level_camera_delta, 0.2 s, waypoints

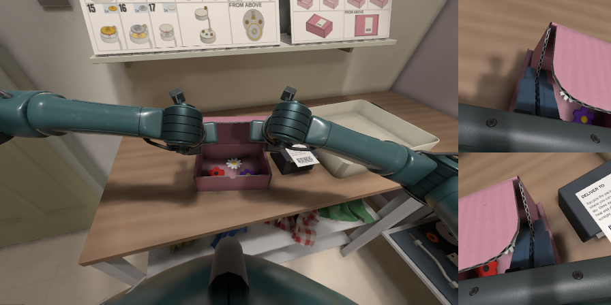R 108 307 393, 3 70 71, 100 3 -8, 2. L -91 306 383, -7 70 71, 99 -3 13, 2. Base. Head 0 43. Camera 468, 0 68 73, 100 0 0

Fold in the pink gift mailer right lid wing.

R499518485523500500501 L502518485522499500501 B500500500
